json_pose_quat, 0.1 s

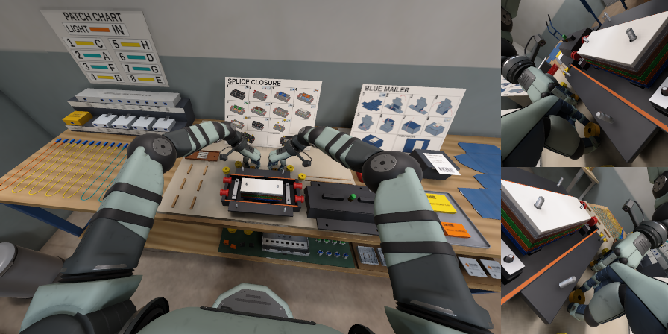R 604 -49 33, 0 0 -100, -2 100 0, 10, tips 13 24 104, 13 54 105, 6 38 52, -9 36 46. L 604 49 34, 1 0 -100, 4 100 0, 10, tips 12 -24 104, 13 -55 105, 6 -38 53, -8 -36 47. Base. Head 6 49. Camera 133 8 582, 65 7 -75, 10 -99 0
{"right": {"position": [0.604, -0.049, 0.033], "rotation": [0.000, -0.011, 1.000, -0.002], "gripper": 0.010, "thumb": [0.013, 0.024, 0.104], "index": [0.013, 0.054, 0.105], "middle": [0.006, 0.038, 0.052], "ring": [-0.009, 0.036, 0.046]}, "left": {"position": [0.604, 0.049, 0.034], "rotation": [0.005, 0.021, 1.000, -0.001], "gripper": 0.010, "thumb": [0.012, -0.024, 0.104], "index": [0.013, -0.055, 0.105], "middle": [0.006, -0.038, 0.053], "ring": [-0.008, -0.036, 0.047]}, "base": [0.000, 0.000, 0.000], "head": [0.103, 0.851]}

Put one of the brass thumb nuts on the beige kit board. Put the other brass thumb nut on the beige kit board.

{"right": {"position": [0.604, -0.049, 0.032], "rotation": [0.000, -0.012, 1.000, -0.002], "gripper": 0.011, "thumb": [0.013, 0.023, 0.104], "index": [0.013, 0.056, 0.105]}, "left": {"position": [0.604, 0.050, 0.032], "rotation": [0.004, 0.021, 1.000, -0.001], "thumb": [0.012, -0.023, 0.104], "index": [0.013, -0.056, 0.105], "ring": [-0.008, -0.035, 0.047]}}
